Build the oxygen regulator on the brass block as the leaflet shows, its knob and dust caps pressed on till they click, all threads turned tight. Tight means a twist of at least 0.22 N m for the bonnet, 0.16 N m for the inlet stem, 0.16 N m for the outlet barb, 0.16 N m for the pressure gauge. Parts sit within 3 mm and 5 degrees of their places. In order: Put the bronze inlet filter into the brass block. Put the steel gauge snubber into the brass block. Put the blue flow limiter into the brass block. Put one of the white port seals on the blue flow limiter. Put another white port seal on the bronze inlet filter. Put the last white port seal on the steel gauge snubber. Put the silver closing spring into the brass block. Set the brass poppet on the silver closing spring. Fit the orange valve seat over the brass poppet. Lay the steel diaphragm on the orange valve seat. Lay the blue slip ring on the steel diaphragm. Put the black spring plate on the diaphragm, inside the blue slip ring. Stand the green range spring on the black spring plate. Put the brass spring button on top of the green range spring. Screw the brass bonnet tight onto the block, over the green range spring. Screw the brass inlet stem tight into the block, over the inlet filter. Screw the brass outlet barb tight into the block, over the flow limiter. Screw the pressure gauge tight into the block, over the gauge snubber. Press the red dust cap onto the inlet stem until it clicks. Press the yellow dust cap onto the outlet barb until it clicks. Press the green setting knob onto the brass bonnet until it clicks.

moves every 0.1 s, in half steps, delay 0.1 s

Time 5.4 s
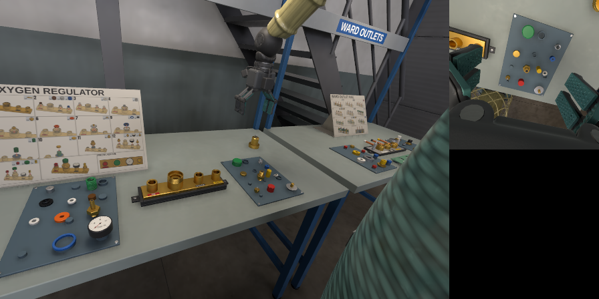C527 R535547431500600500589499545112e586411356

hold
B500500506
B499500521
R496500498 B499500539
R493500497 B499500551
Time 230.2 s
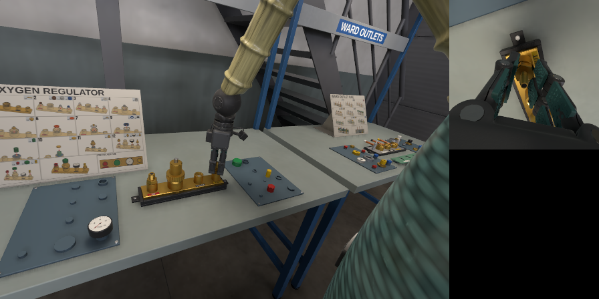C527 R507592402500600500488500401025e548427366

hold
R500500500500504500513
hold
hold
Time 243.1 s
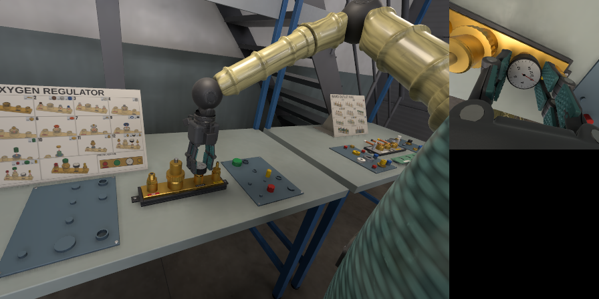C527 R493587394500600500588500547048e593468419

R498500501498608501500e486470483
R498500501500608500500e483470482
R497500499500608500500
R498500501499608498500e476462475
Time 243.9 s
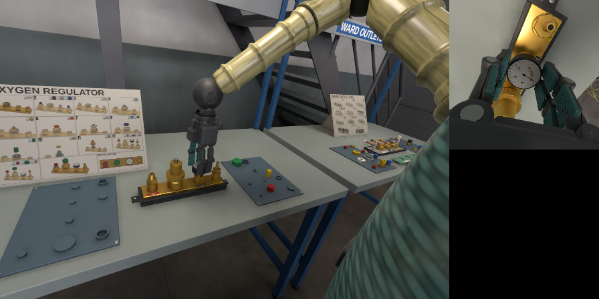C527 R493587395499600500553501415048e585454410

R499500498499536498500e456450455
R499500498499536498500e426418417
R499500498499536498500e412416400
R499502498499542496500e407426391
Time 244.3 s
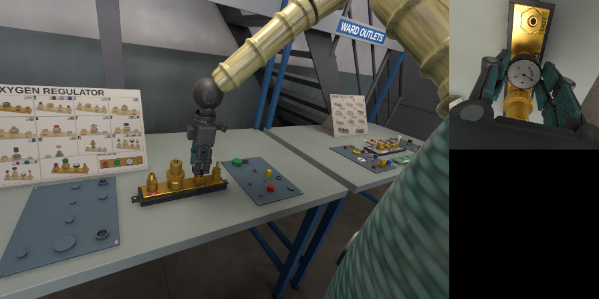C527 R493587395499600500527500404048e576443400

R499502498501550497500e403438386
R499500498501538497500e430460417
R499500498501516497500
R500500500502504499500
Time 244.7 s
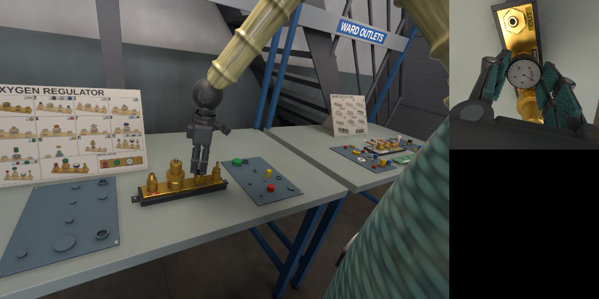C527 R493587395500600499497499400048e560431380

hold
hold
R499502498500500500510
hold
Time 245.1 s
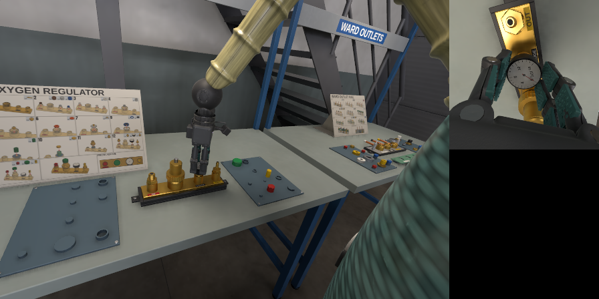C527 R493587395500600499495499400048e558430379

R500500500
hold
hold
R500500500501482502500e496496493
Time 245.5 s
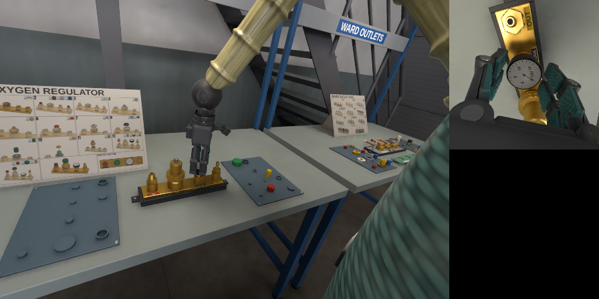C527 R492587395500600499495499400058e558430379

R500500500501460502500e493496490
R499498498502436499500e500500500
R499498498502416499500
R500500500500402500500
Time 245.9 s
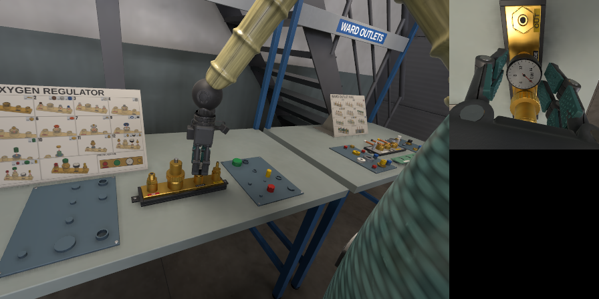C527 R492587395500600500523500403058e558430378

R501502502499394503500e552532564
R500500500499390503500
R500498500501388502500e556542566
R499500498501388502500
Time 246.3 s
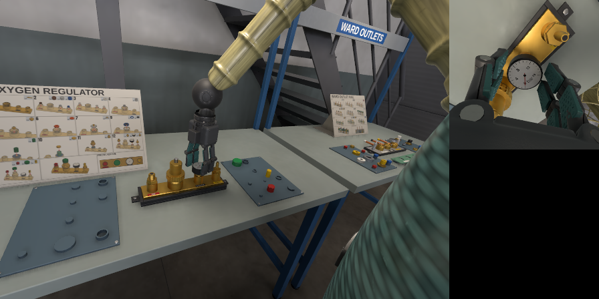C527 R493587395500600500584500446058e568436390

R500500500500388500500e549548559
R500500500500388500500e545550554
R500500500501388502500e542550549
R499500498501388502500e539548544
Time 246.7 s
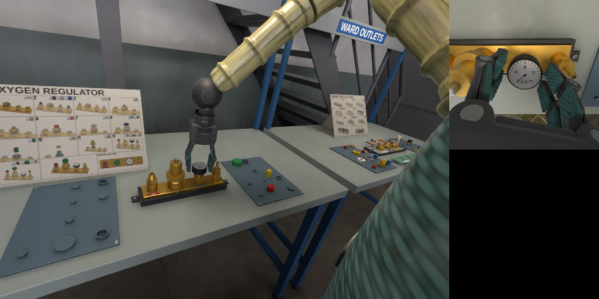C527 R492587395500600500599500516058e578446402

R499500498501388502500
R500502500501390502500e530544535
R500500500501392502500e529544533
R501500497500392500500
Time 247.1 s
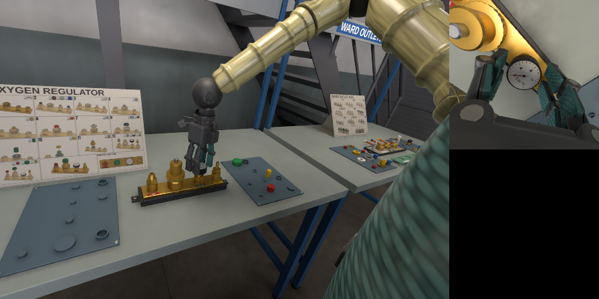C527 R492587395500600500545500589058e586455411

R499500498501394502500e521538524
R499502498501394502500
R500500500501394502500e518536519
R500500500501392502500e518536519
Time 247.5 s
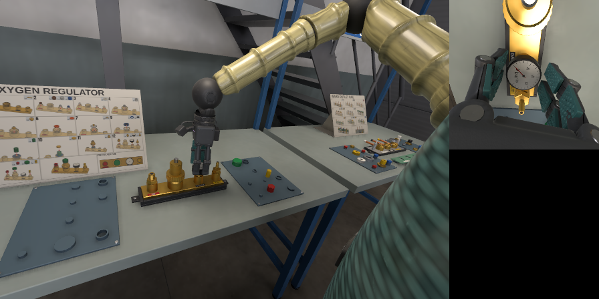C527 R492587395500600500477500597058e591464416

R502500499501392502500e517534518
R500500500503392501500e514530514
R499500498503394501500
R499500498500394500500e510526512
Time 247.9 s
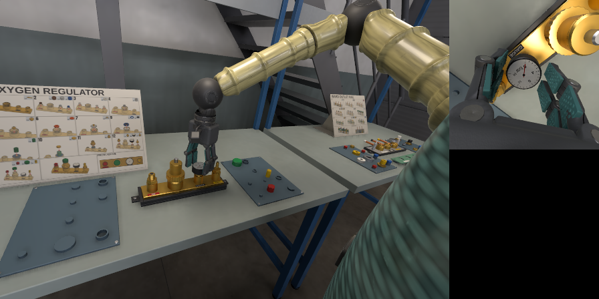C527 R493587395500600500414500551058e594471420

R499498498500394500500
R501502502501394502500e510530512
R500500500501396502500
R502500499501396502500e511524509
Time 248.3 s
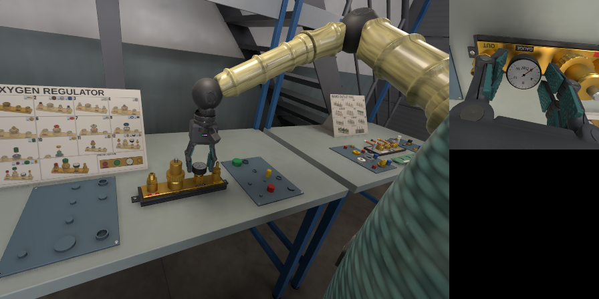C527 R492587395500600500406500465058e596476422

R499500498501398502500
R500500500500398500500e507522507
R500500500500406500500
R500500500501424502500e506516506
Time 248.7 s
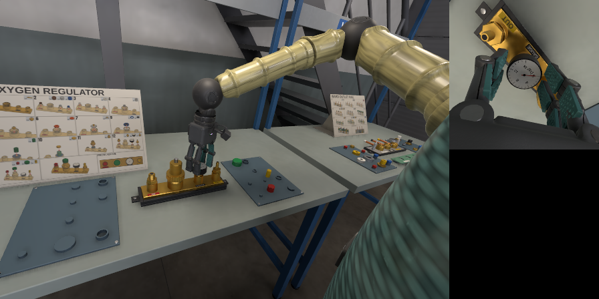C527 R493587394500600500457500410058e598480424

R499500498501450502500
R499500498500476500500
hold
hold
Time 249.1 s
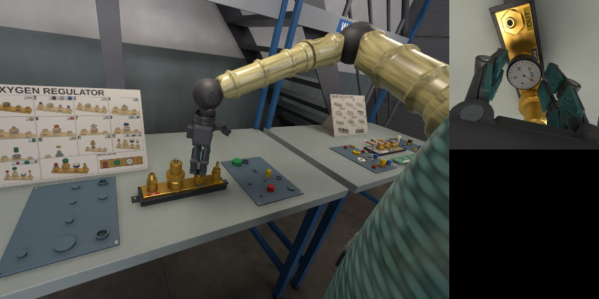C527 R493588394500600500496500400058e599482425

hold
R502498499500500500479
hold
R499500498
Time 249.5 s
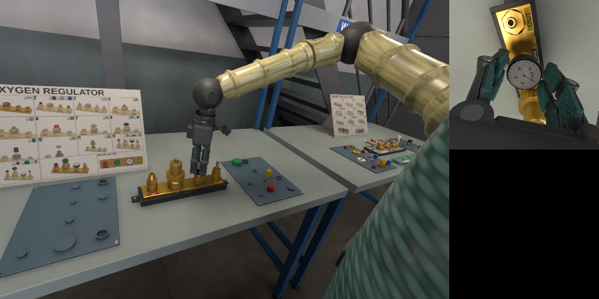C527 R493587394500600499496499400048e599482425

hold
R497500499500512500500
R500500500500534500500e496498498
R500502500500558500500
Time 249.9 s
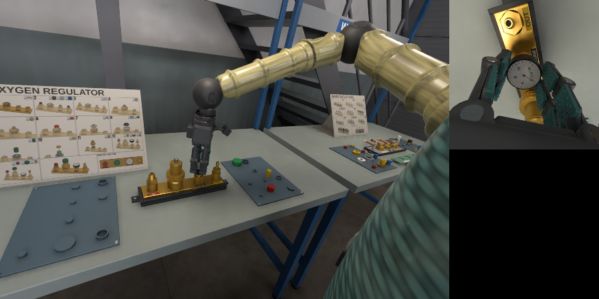C527 R493587394500600500489500401048e599482425

R500502500499582498500e495490496
R498502501499596498500
R498502501499602498500e491484494
R497502499499604498500
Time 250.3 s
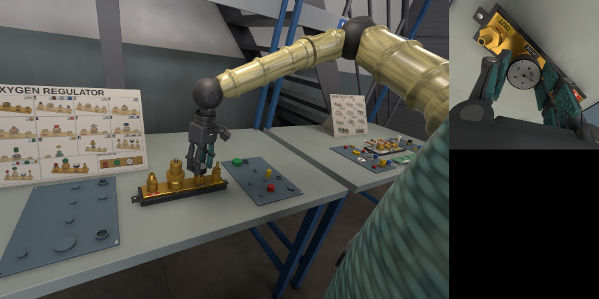C527 R493587394500600500434500425048e598479424

R498502501499604498500e493480493
R498502501499606498500
R498502501499606498500e492478491
R498502501499606498500e489478491
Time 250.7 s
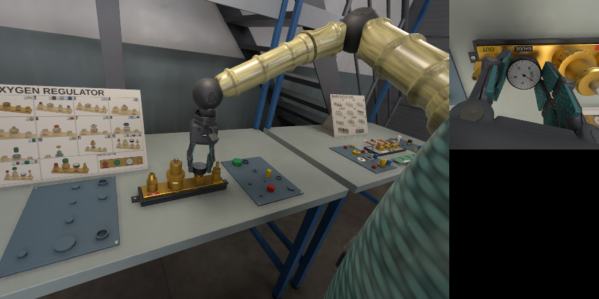C527 R493587394500600500400500494048e596475422

R498502501499608498500e488476489
R498502501499608498500e487474487
R498502501499608498500
R498502501498606497500e482470483
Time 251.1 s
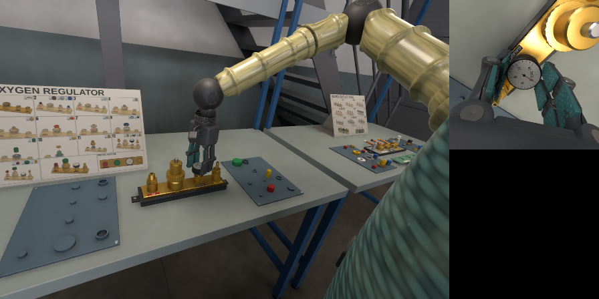C527 R493588394499600500426499567048e594469419

R497502499498606497500e483472485
R497500499498608497500
R497500499496608498500e480468480
R497500499497608499500e482470481
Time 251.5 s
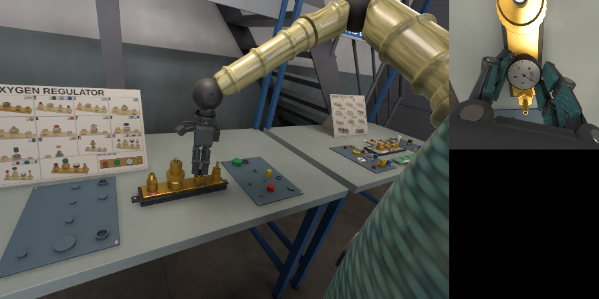C527 R493588395500600501497499600048e590462415

R497500499497608499500
R497500499497610499500e475462473
R497500499497612499500
R497500499497612499500e471460467
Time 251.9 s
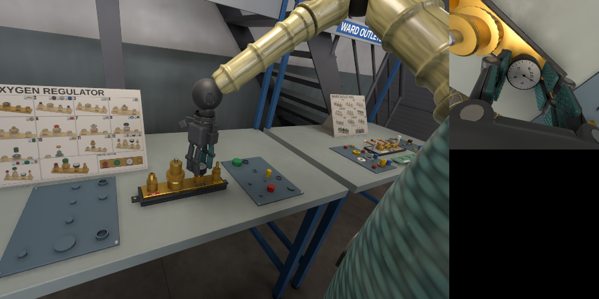C527 R493588395500600500570500571048e584454410

R499500498497612499500
R499500498498612501500e464456457
R499500498500612500500
R497500499499612498500e455456446
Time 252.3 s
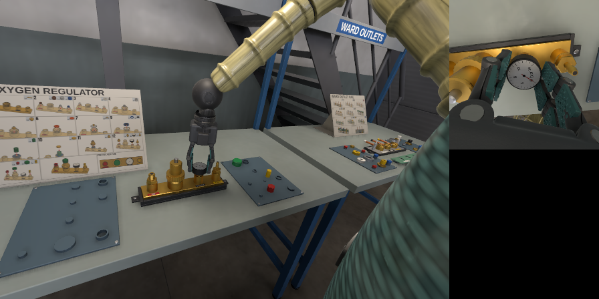C527 R493587395500600500600500496048e577445401

R497500499499612498500e451460444
R497500499501612497500e448460439
R497500499501612497500
R497500499499612498500e441468433
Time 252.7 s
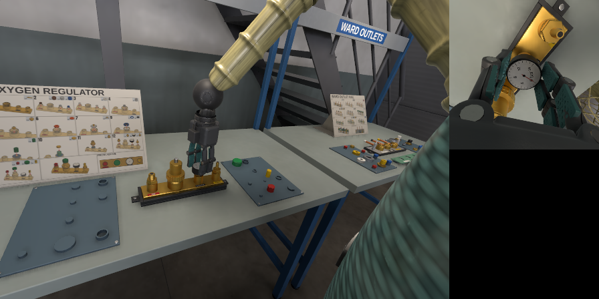C527 R493587395499600500564500423048e567435389

R497500499499602498500
R497502499498580497500e440478432
R497500499499552498500
R497500499499524498500
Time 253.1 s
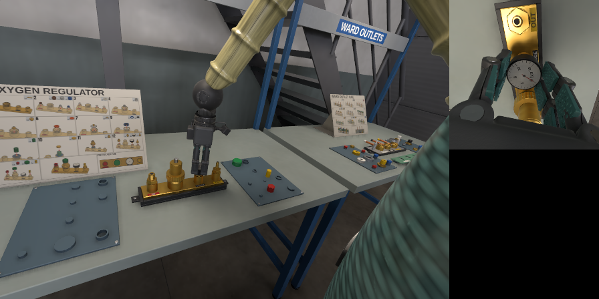C527 R493587395499600500501500400048e555429375

hold
R498500501500500500500
hold
hold
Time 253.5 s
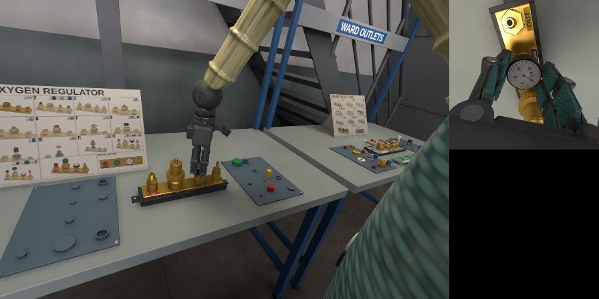C527 R493587395500600500495500400048e552428372

R497500499500498500510
hold
hold
hold
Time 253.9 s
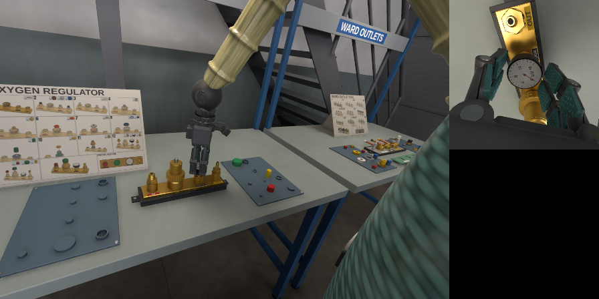C527 R492587395500600500495500400058e552428372

R502500499500488500500e494498494
R502500499500468500500e497498495
R500500500500440500500
R500500500500412500500
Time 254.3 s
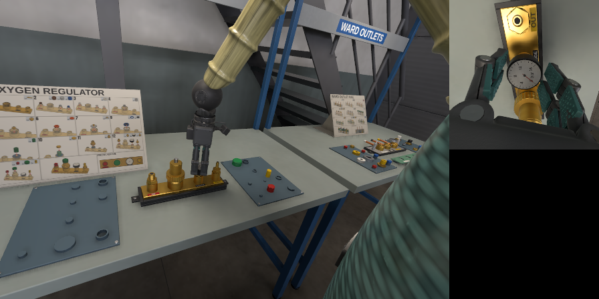C527 R492587395500600500512500401058e552428371

R501500502501394502500e549520559
R500500500501388502500
R501498497501388502500e557530568
R499500498500390500500
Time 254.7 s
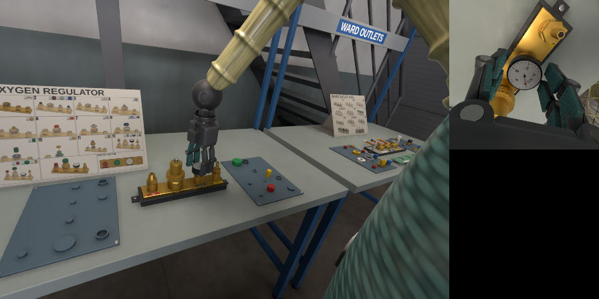C527 R493587395500600500578500438058e561432382

R500500500500390500500e554542567
R500500500501388502500
R500500500501388502500e551546560
R499500498501388502500
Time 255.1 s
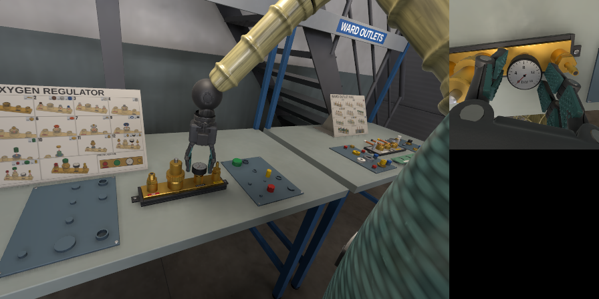C527 R493588395500600500599500516058e572440395

R500500500500388500500e544550552
R500500500500388500500
R500500500501388502500e538548542
R499500498501388502500
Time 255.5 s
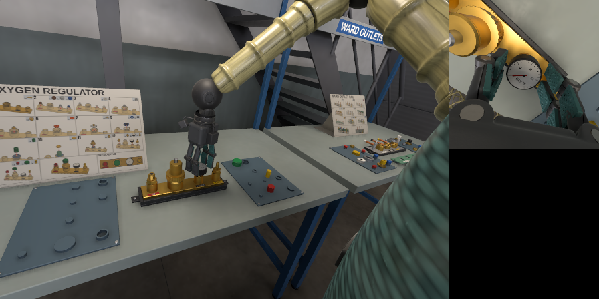C527 R493588395500600500554500584058e581450406

R499500498500390500500e529544533
R499500498500392500500
R500500500501394502500e525540527
R500500500501394502500
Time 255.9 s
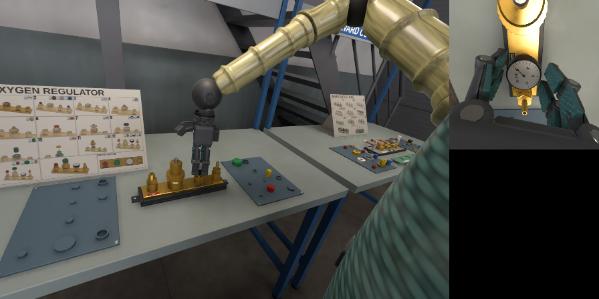C527 R492588395500600500485500599058e588459413

R500500500501392502500e522536522
R500500500501392502500
R502500499500394500500e515532516
R499500498500394500500e513532516
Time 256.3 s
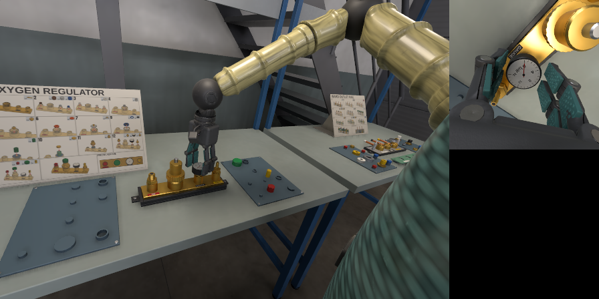C527 R493588395500600500418500558058e592467418

R500500500501394502500e514532514
R499500498501394502500
R499500498501394502500e510526512
R499500498501392502500e510528512
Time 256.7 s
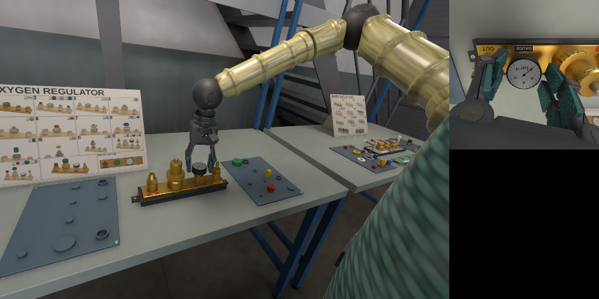C527 R492588394500600500404500473058e595473421

R500500500501394502500e512526511
R500500500501394502500
R502500499502396499500e508522509
R500500500502410499500
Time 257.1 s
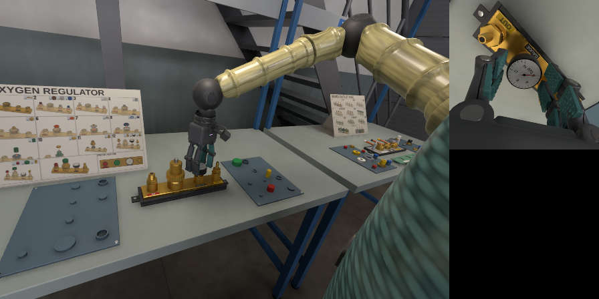C527 R493588394500600500452500412058e597478423

R500500500501430502500
R499500498500456500500
R499500498500480500500
Re505508504
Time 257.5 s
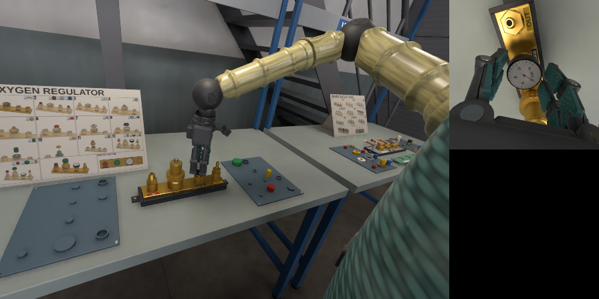C527 R493588394500600500495500400058e598480424

hold
hold
R500498500500502500479
hold
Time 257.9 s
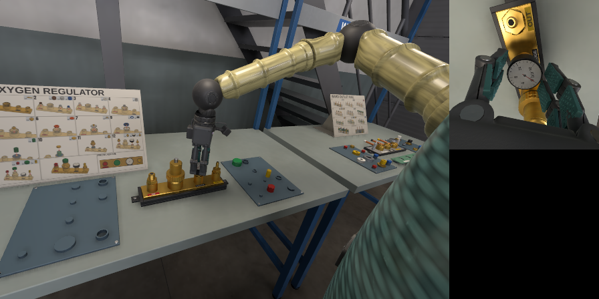C527 R493588395500600500496500400058e599482425

hold
hold
hold
R499500498
hold
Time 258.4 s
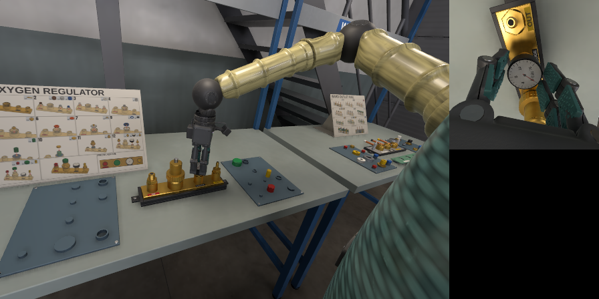C527 R493588394500600499495499400048e599482425

hold
hold
R500500500500514500500
R500502500500538500500
R500502500500566500500e494488494
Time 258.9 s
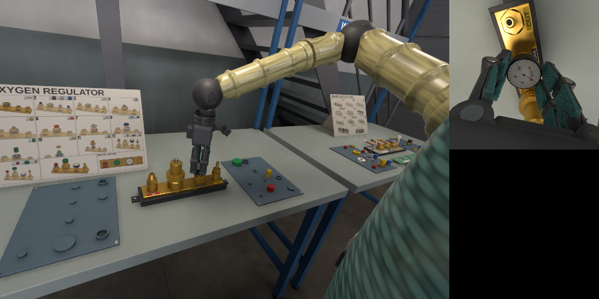C527 R493588394500600499491499400048e599481424

R500502500499588498500
R500502500499600498500e490482492
R500502500499604498500e491484494
R500502500499606498500
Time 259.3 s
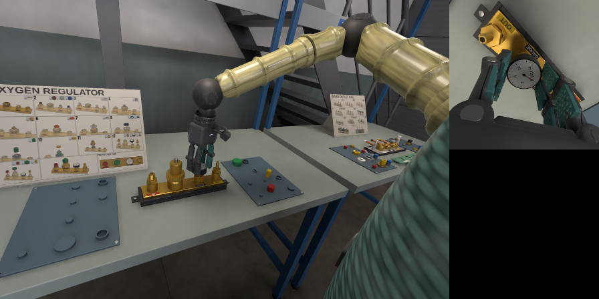C527 R493588394500600500436500423048e597477423

R499502498499606498500e489478491
R499502498499606498500
R499502498499606498500e489478491
R499502498499606498500
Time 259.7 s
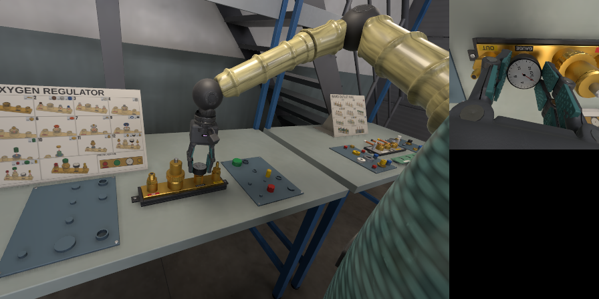C527 R493588395500600500400500490048e595472421

R499502498499604498500e487474487
R499502498497604499500
R497502499497604499500e486474486
R497502499498606497500
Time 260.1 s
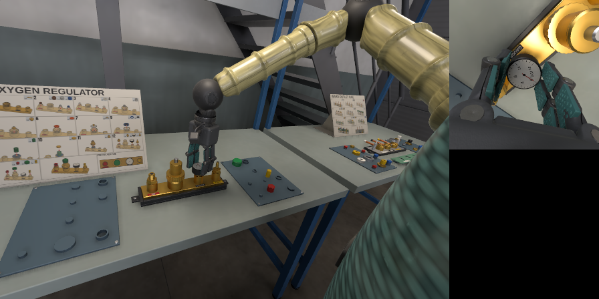C527 R493588395499600500423499563048e592466418

R497502499498606497500e478470481
R497502499496608498500
R497502499497610499500e478466478
R497502499497610499500
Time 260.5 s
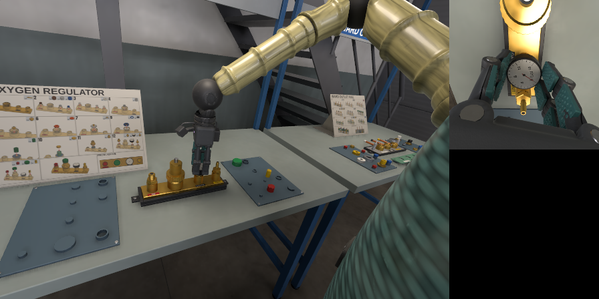C527 R493588395500600500491500600048e588459413

R497502499497610499500e474464472
R497502499497610499500
R497502499497610499500e467460464
R497502499497612499500e464460459
